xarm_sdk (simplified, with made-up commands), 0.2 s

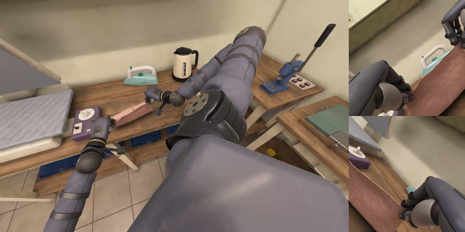R 414 -426 135, 49 -9 -87, 86 -14 50, 0, tips 14 38 125, 23 48 125, 3 52 128, -12 47 122, -28 49 110. L 493 -232 135, 37 -60 -71, -37 60 -71, 0, tips 14 -42 125, 19 -51 126, 4 -47 125, -12 -47 122, -28 -49 109. Camera 82 -67 617, 25 -54 -80, -91 -42 0
right.set_servo_cartesian([414.2, -425.8, 134.6, 150.1, 0.4, 80.2])
right.set_gripper_position(0)
right.move_thumb(14.2, 38.1, 125.5)
right.move_index(22.9, 48.3, 125.1)
right.move_middle(3.1, 51.6, 127.6)
right.move_ring(-12.3, 47.4, 121.8)
right.move_little(-27.9, 48.6, 109.6)
left.set_servo_cartesian([493.3, -232.0, 134.7, -135.0, 0.1, -148.1])
left.set_gripper_position(0)
left.move_thumb(14.3, -42.2, 124.6)
left.move_index(18.6, -50.9, 125.6)
left.move_middle(4.1, -47.2, 124.8)
left.move_ring(-12.5, -46.8, 122.0)
left.move_little(-27.7, -49.3, 108.7)

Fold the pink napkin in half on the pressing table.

right.set_servo_cartesian([435.2, -454.8, 169.4, 150.0, -0.3, 88.2])
right.move_thumb(17.4, 65.2, 114.6)
right.move_index(20.0, 37.5, 120.6)
right.move_middle(4.6, 40.8, 122.0)
right.move_little(-27.8, 48.6, 109.6)
left.set_servo_cartesian([487.5, -251.2, 168.5, -135.0, 0.1, -140.1])
left.move_thumb(17.3, -64.5, 114.9)
left.move_index(19.4, -35.5, 119.7)
left.move_middle(4.6, -42.4, 122.3)
left.move_ring(-12.5, -46.7, 122.0)
left.move_little(-27.5, -50.1, 108.7)
